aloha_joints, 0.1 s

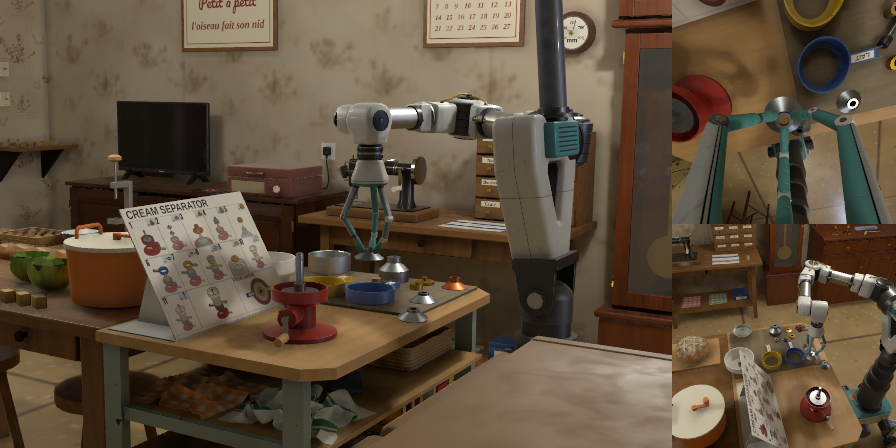R joints 101 37 -92 109 -85 90 25, 449 -64 160, -1 -1 -100, -68 -73 1, 22, tips 0 -17 198, 15 9 198, -15 9 199. Torso joints 289. Base. Camera -628 1770 526, 53 -83 -14, -84 -54 1
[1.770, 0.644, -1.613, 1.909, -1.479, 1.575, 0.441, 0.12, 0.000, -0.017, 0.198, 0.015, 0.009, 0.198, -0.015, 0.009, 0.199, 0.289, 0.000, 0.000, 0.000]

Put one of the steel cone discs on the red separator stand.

[1.802, 0.460, -1.597, 1.781, -1.439, 1.585, 0.497, 0.04, 0.000, 0.001, 0.192, -0.008, -0.005, 0.188, 0.009, -0.005, 0.189, 0.288, 0.000, 0.000, 0.000]
